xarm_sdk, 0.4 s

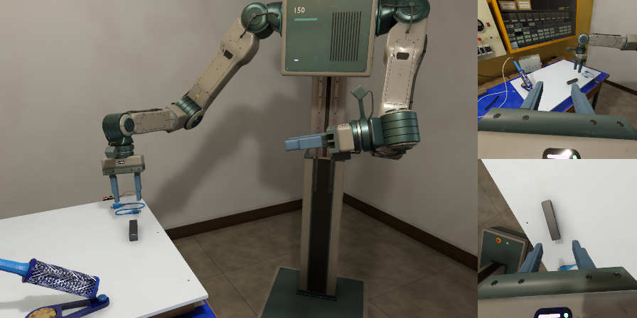R 554 -502 96, 12 12 -99, 38 -92 -6, 52. L 656 -9 319, 8 -98 -19, -99 -5 -15, 50. Camera 1426 121 524, -91 -30 -29, -31 95 -1
right.set_servo_cartesian([553.8, -502.3, 95.5, -176.3, -9.1, 22.0])
right.set_gripper_position(401)
left.set_servo_cartesian([656.3, -8.7, 319.1, -141.6, -76.3, -124.7])
left.set_gripper_position(384)

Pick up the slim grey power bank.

right.set_servo_cartesian([567.1, -487.6, 86.0, -179.6, -9.7, 32.5])
